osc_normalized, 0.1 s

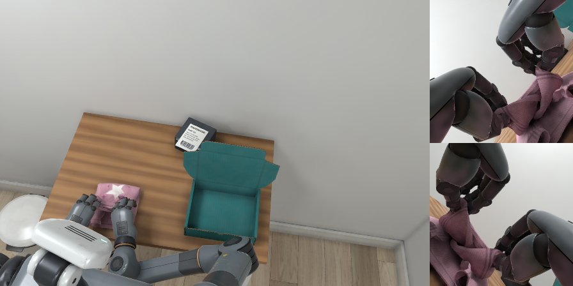R 454 100 56, 77 10 -63, 55 39 74, 0, tips 16 45 121, 25 59 125, 6 58 124, -13 52 121. L 434 203 58, 77 10 -64, -64 24 -73, 0, tips 17 -44 121, 24 -58 125, 6 -57 125, -13 -51 121. Base. Camera -120 -246 1323, 58 9 -81, 25 -97 8

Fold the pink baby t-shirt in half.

[-0.013, -0.002, -0.013, 0.001, -0.029, 0.000, 1.00, 0.000, 0.000, 0.000, 0.000, 0.000, 0.000, 0.000, 0.000, 0.000, 0.000, 0.000, 0.000, -0.014, -0.001, -0.012, 0.000, -0.027, 0.000, 1.00, 0.000, 0.000, 0.000, 0.000, 0.000, 0.000, 0.000, 0.000, 0.000, 0.000, 0.000, 0.000, 0.000, 0.000, 0.000]
